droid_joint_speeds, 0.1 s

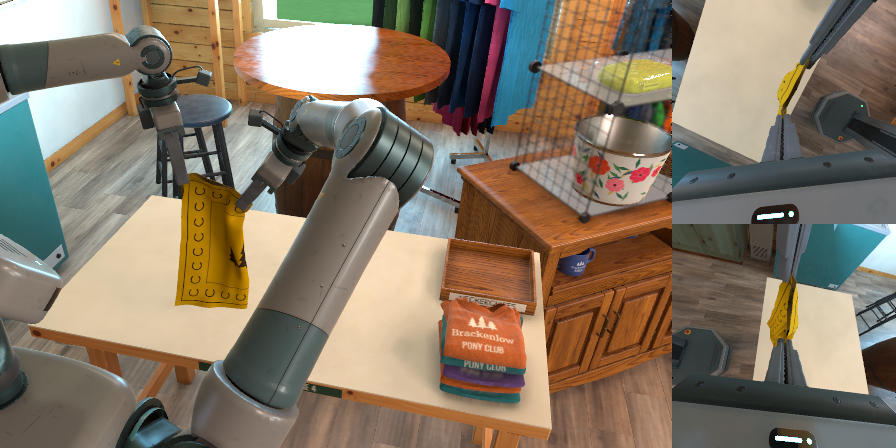R joints 144 23 -147 91 -3 47 -74, 653 -76 402, 13 59 -80, 99 -6 11, 2. L joints 133 14 -115 75 -48 85 -4, 643 48 446, 8 -8 -99, -82 -57 -2, 2. Torso joints 679. Base. Camera -330 -479 1045, 82 18 -55, 23 -97 2

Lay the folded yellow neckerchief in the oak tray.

[0.07, -0.11, 0.08, -0.08, -0.37, 0.17, 0.33, 1.00, -0.03, 0.18, 0.11, 0.22, -0.13, -0.19, -0.36, 1.00, 0.008, 0.000, 0.000, 0.00]
